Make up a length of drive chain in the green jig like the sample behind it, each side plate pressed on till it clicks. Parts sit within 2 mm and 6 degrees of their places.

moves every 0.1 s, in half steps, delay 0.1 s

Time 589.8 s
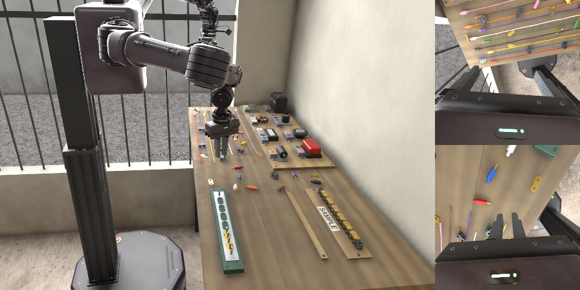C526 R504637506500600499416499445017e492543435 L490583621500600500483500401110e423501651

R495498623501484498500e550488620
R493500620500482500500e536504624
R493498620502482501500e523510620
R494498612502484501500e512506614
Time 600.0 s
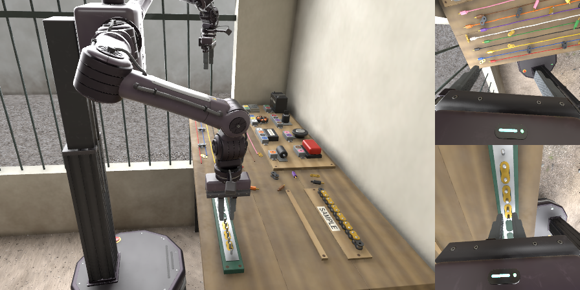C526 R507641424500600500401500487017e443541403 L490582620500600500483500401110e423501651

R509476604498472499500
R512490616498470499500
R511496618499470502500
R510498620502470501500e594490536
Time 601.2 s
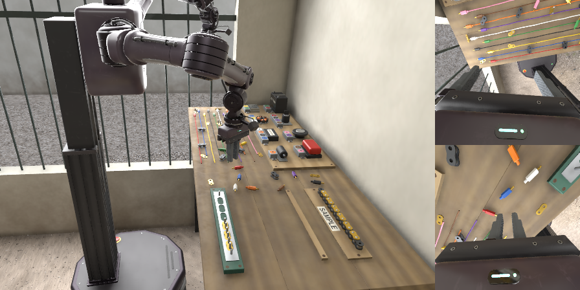C526 R515637503500600500435500424017e495537439 L490582621500600500483500401110e423501651

R510500615500468500500
R511498618503470499500e541498609
R512498616503470499500
R510498615500470500500
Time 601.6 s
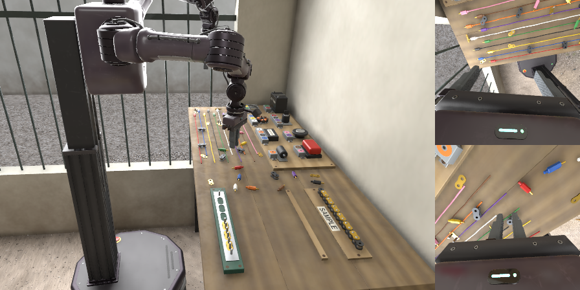C526 R517636526500600500452500412017e502537457 L490582621500600500483500401110e423501651

R510500613500470500500
R510498613501470498500
R509500604501472498500
R509500594503474499500
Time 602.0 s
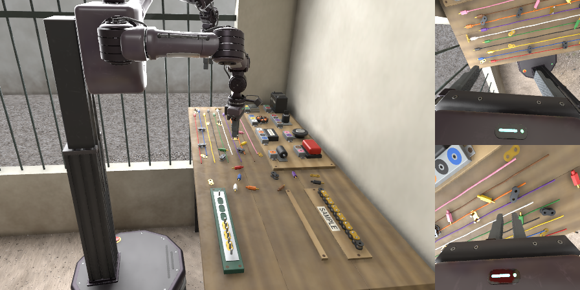C526 R520637554500600499476499403017e504539488 L490583621500600500483500401110e423500651

R507504578502478501500
R506510565500482500500
R504516550501484498500
R503518535503488499500
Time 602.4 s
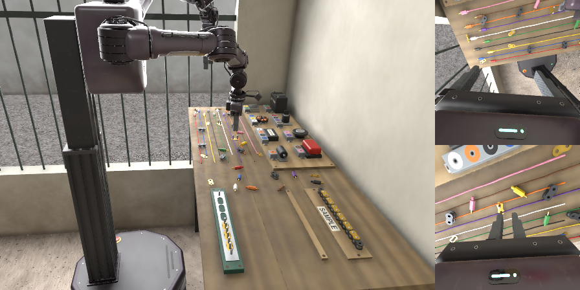C526 R521639569500600499489499401017e500540502 L490583621500600500483500401110e423500651

R501518515503494499500
R499514502501496498500
R499506497
hold
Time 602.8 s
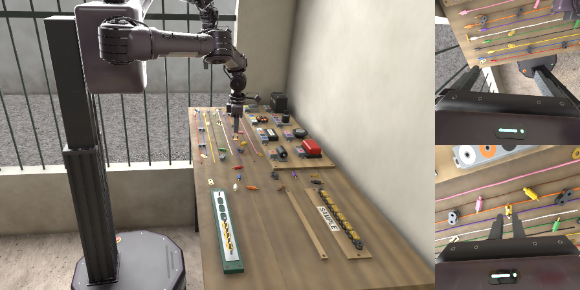C526 R522643573500600500495500400017e498543508 L490583621500600500483500401110e423500651

hold
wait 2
R497498495
R498500493
hold
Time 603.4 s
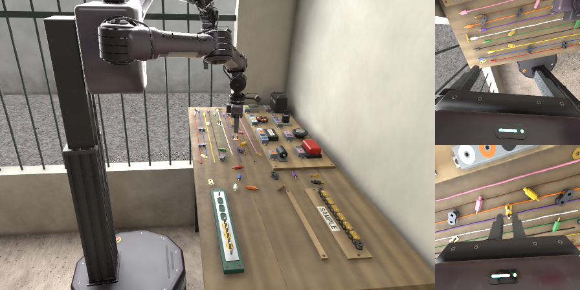C526 R522643572500600500495500400017e498543508 L490583621500600500483500401110e423500651

R497498495
hold
hold
R497516497500502500500
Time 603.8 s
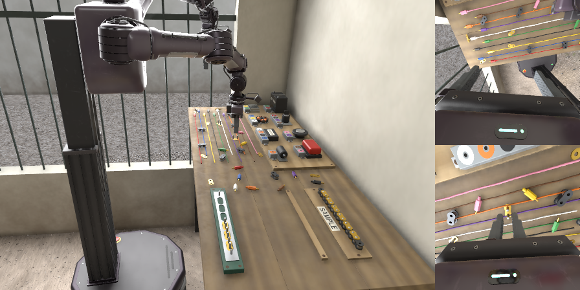C526 R522643572500600500495500400017e498543508 L490583621500600500483500401110e423500651

R496532494
R496534494500502500500
R497526497
R496514499
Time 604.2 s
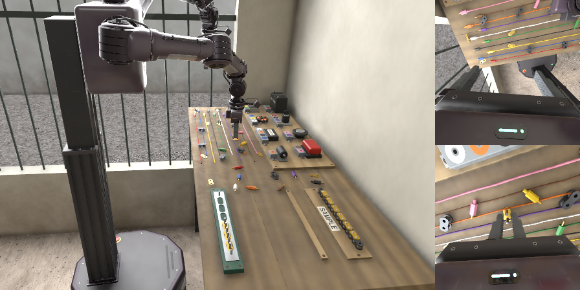C526 R521649572500600500493500400017e497547509 L490583621500600500483500401110e423500651

R499502497
hold
R497498497500500500483
hold
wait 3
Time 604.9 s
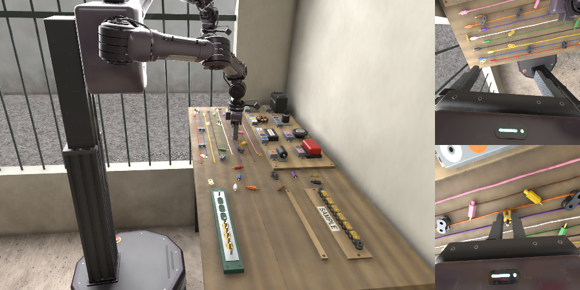C526 R521650572500600500493500400017e497548509 L490583621500600500483500401110e423500651

hold
hold
hold
R497476497
R497450491502502501500
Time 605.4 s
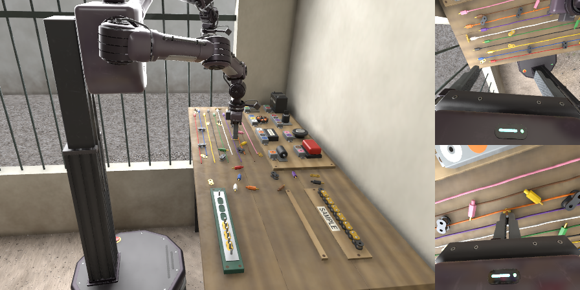C526 R521650572500600500493500400005e497548509 L490583621500600500483500401110e423500651

R497436465500512500500e520456458
R491434434500524500500
R486454404500532500500
R486478385499534502500
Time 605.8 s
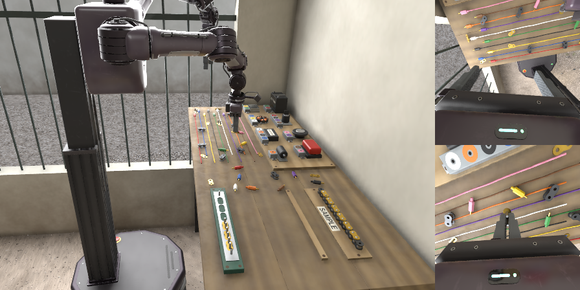C526 R520638565501600500484500401005e502539498 L489583621500600500483500401110e423500651

R484492377499534502500
R482496378500532500500
R482500378500532500500e490498385
R482500378499534502500e480494390
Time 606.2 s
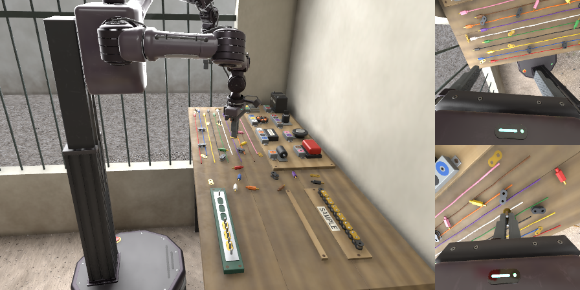C526 R518635539501600500459501409005e505538471 L490583621500600500483500401110e423500651

R484500379499534502500e471496391
R484500379500532500500e460496394
R483500376500532500500
R482498378500534500500
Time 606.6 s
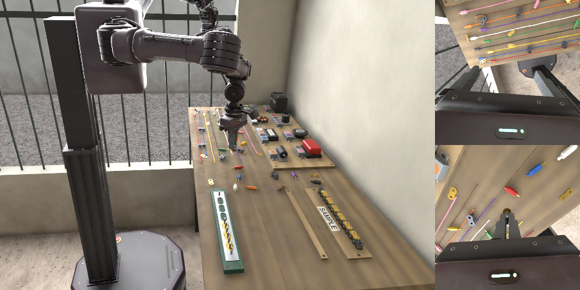C526 R515635512500600500437501422005e498537446 L490583621500600500483500401110e422501651

R484500379499534502500
R484500379499532502500
R484500379498532499500
R484498379498534499500
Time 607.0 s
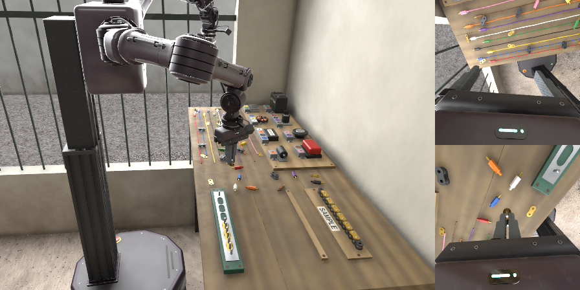C526 R511635482500600501418500443005e477538419 L490582621500600500483500401110e423500651

R483498380500534500500
R485498381500532500500
R485500387498530499500
R486502398498528499500
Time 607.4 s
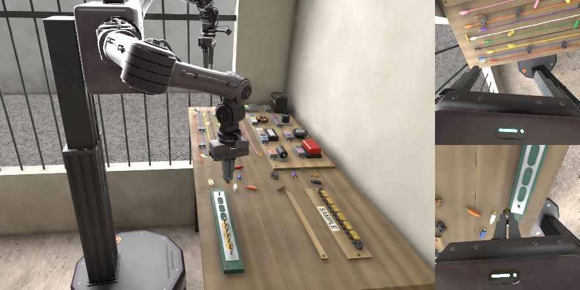C526 R508635455500600501406500466005e456539407 L490582620500600500483500401110e423500651

R487504413500524500500
R489508427500520500500
R491514444498518499500
R493516460498514499500
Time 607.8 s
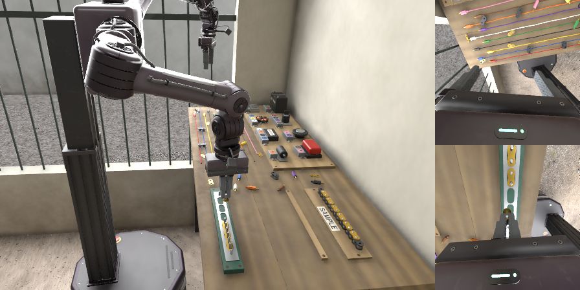C526 R506636438500600501402500481005e447539404 L490582620500600500483500401110e423500651

R495516477500508500500
R497514491500504500500
hold
R497500501
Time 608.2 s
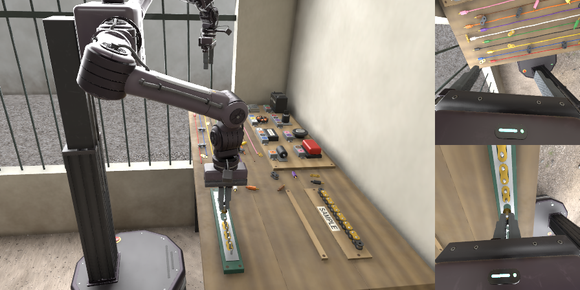C526 R506640432500600500401500489005e445539403 L490582620500600500483500401110e423500651

hold
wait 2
R497498503
R498498506
R498498506
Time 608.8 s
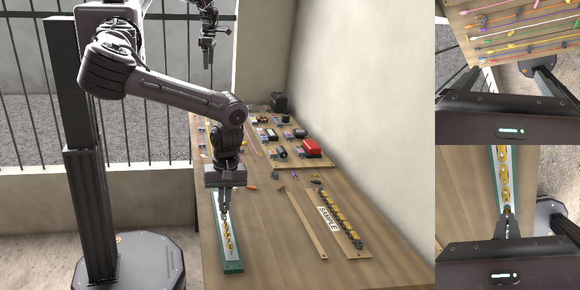C526 R506640432500600500401500489005e445539403 L490582620500600500483500401110e423500651

hold
hold
R497508501506500500500
R497518503514500503500
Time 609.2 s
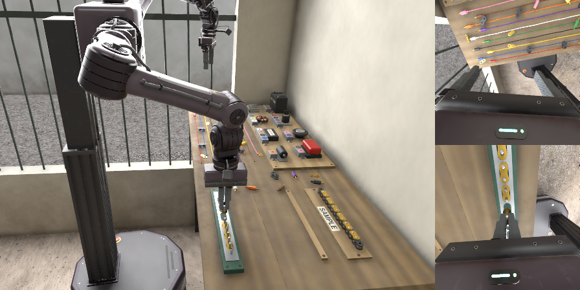C526 R506640433500600500401500489005e445539403 L490582620500600500483500401110e423500651

R497522503516500501500
R497518501515500501500
R498512499511500499500
R499508497506500500500
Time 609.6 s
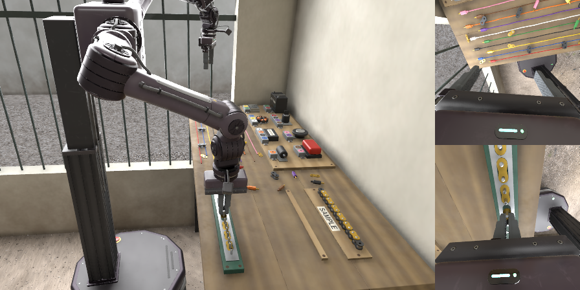C526 R505645433499599511401500489005e445540403 L490582620500600500483500401110e423500651

R497504495
R498500493
R498500493492500499500
R499502497484500499500
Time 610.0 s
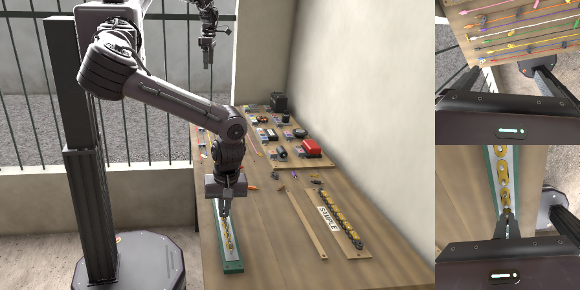C526 R506646432499599513401500489005e445540404 L490582621500600500483500401110e423500651

R497502501482500498500
R497502501484500499500
R497502501490500499500
hold
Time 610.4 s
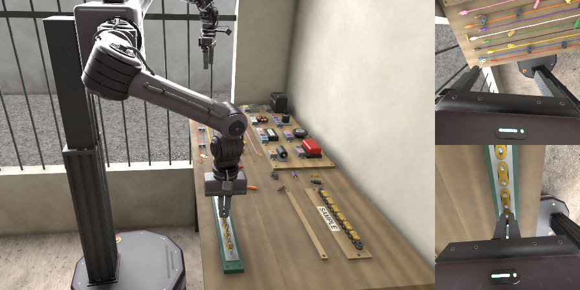C526 R506647432500600501401500489005e448540404 L490583621500600500483500401110e423500651

hold
R497500501502500501512
hold
R497500501500500500500
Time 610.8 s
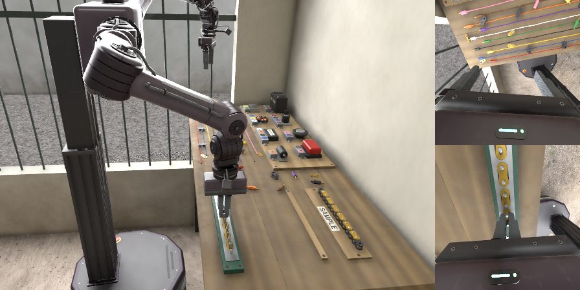C526 R506647432500600500401500489005e448540404 L490582620500600500483500401110e423500651

hold
hold
hold
R497494501
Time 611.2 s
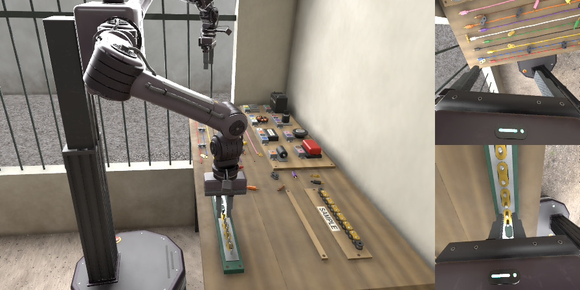C526 R505647432500600500401500489017e448540404 L490582620500600500483500401110e423500651

R499474502
R506454508500498500505
R527452539500492500500
R550464570500488500509
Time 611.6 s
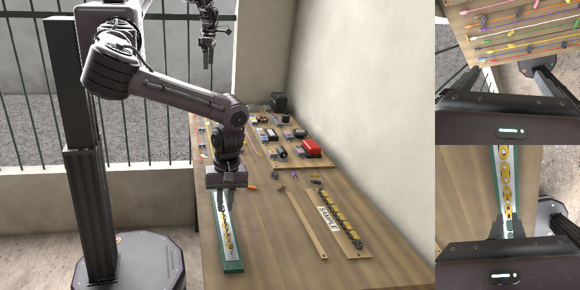C526 R508639435500600500401500486017e449539404 L489582620500600500483500401110e423500651

R567478590500486500500
R573490596500484500500
R572496598500484500500
R571498598500484500500e606498567
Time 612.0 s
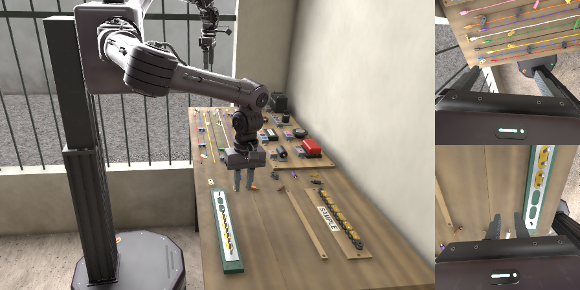C526 R524637456500600500403500475026e470540414 L490583621500600500483500401110e423500651

R571498598500484500500
R571496596501484498500
R566500592501486498500
R562500584501486498500
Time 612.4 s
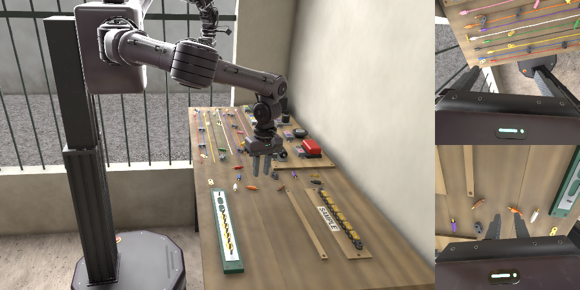C526 R540637477500600500407500464026e489540431 L490582621500600500483500401110e423500651

R552504570500488500500
R543510559500490500500
R532516544501492498500
R521518530501494498500
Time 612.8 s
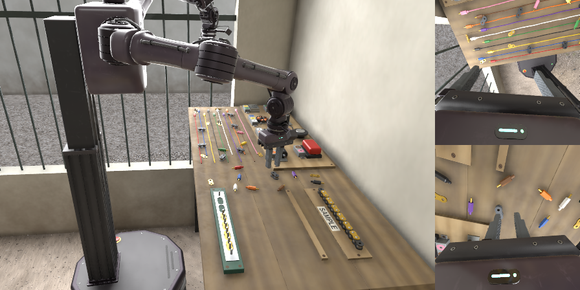C526 R549639490499600500410499457026e497542443 L490583621500600500483500401110e423500651

R512518515501496498500
R503516505
hold
hold
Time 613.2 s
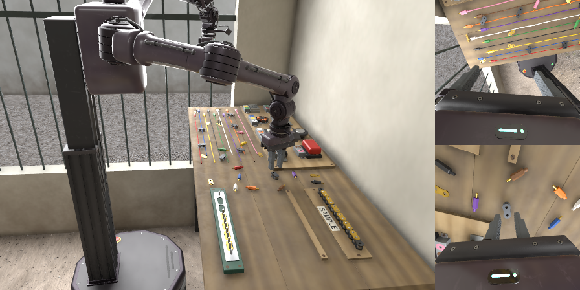C526 R552643494500600500411500454026e499544449 L490583621500600500483500401110e422500651

hold
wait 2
R499500497
hold
hold
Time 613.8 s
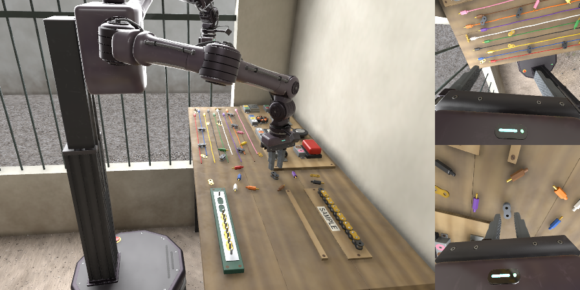C526 R552643493500600500411500454026e499544449 L490583621500600500483500401110e423500651

hold
R499510497
R501522498
R499530497
R500530500
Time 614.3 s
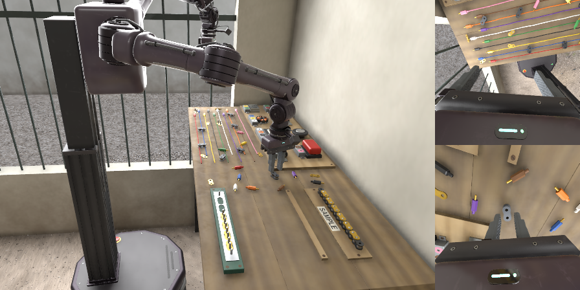C526 R552646493500600500411500454026e499547450 L490583621500600500483500401110e423500651

R498524499
R498516499
R498506499
hold
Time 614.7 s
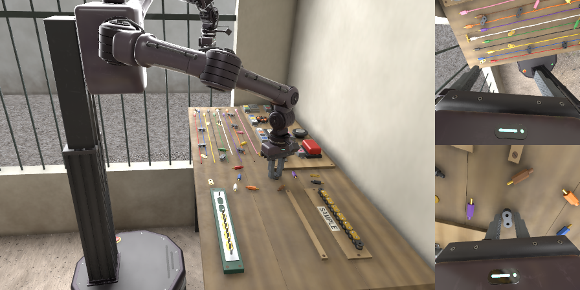C526 R552651493500600500411500454026e500549452 L490583621500600500483500401110e423500651

R496498499500500500474
hold
R498500499
hold
hold
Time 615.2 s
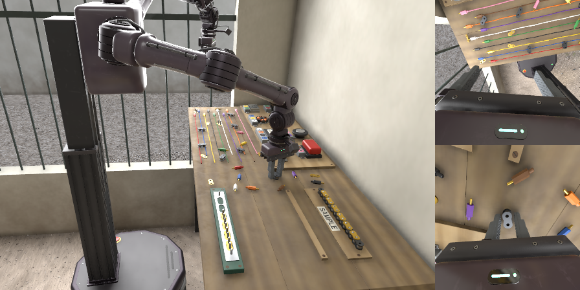C526 R552651493500600500411500454017e500549452 L490583621500600500483500401110e423500651

hold
hold
hold
R496474499
R496448494e499470489
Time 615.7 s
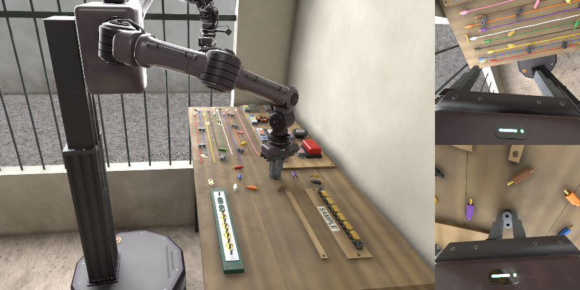C526 R552651493500600500411500454017e500549452 L490583621500600500483500401110e423500651

R484432467500504500500
R467434436500510500500
R455456409500512500500
R450480392499512502500
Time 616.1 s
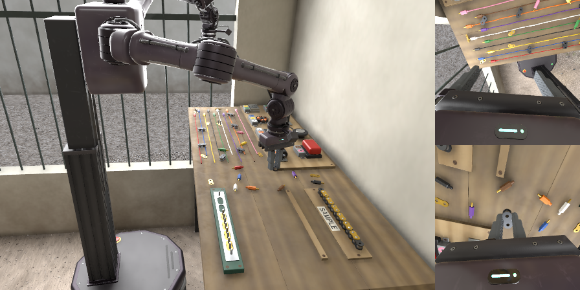C526 R546637481501600500408501460017e493541436 L490583621500600500483500401110e422500651

R445494387499512502500
R445498387500512500500
R445500389500512500500
R445498389500512500500
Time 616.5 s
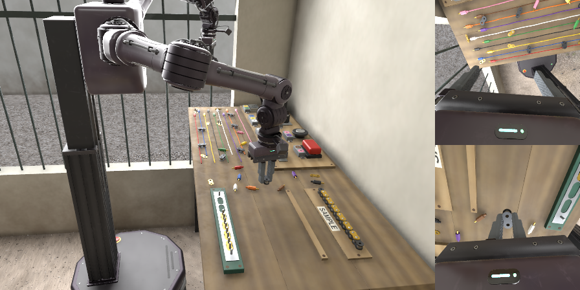C526 R537636458500600500405500467017e481540422 L490582620500600500483500401110e423500651

R445498389500510500500
R445498389499510502500
R445500389499512502500
R447500389498512499500
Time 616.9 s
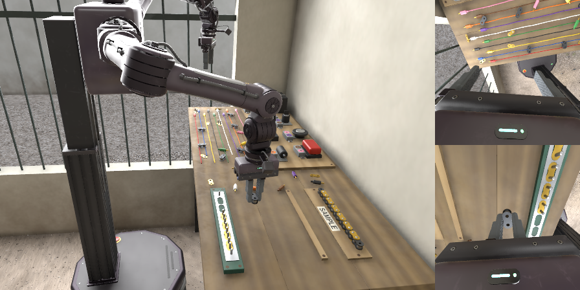C526 R523636430500600500403500477017e459540408 L490582620500600500483500401110e423500651

R449498394498512499500
R452498404500510500500
R458502418500508500500
R464508431500508500500
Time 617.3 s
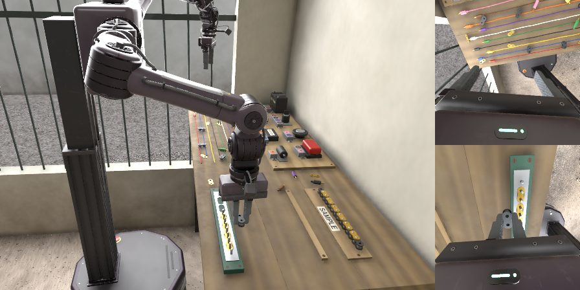C526 R514637410500600500401500484017e448539404 L490582620500600500483500401110e423500651

R472512446498506499500
R479516461498506499500
R488516479
R494514492
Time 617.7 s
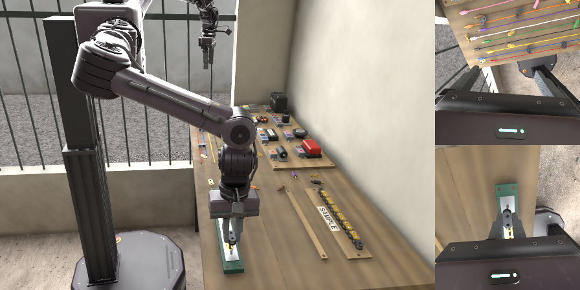C526 R509640399500600500401500489017e443539403 L490582620500600500483500401110e423500651

hold
R497500501
hold
hold
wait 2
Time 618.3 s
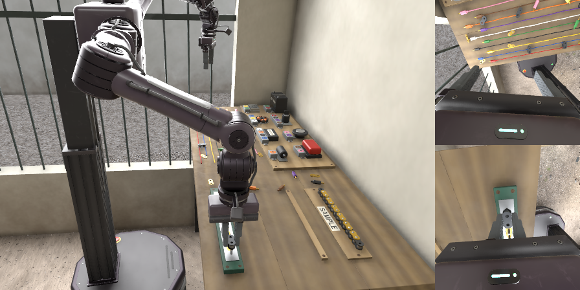C526 R509642399500600500401500489017e443539403 L490582620500600500483500401110e423500651

R499498504
hold
R497498503
hold
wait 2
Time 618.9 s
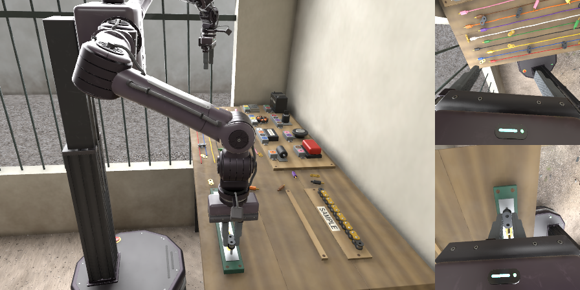C526 R509642399500600500401500489017e443539403 L490582620500600500483500401110e423500651

hold
R497502501
R497506501
R497508501
R500508500
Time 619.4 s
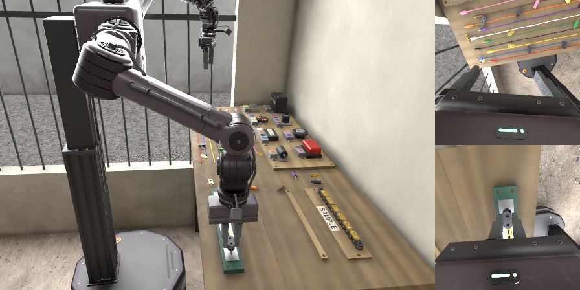C526 R509643399500600500401500489017e443539403 L490582620500600500483500401110e423500651

R499508502
R497508501
R497510501
R497510501
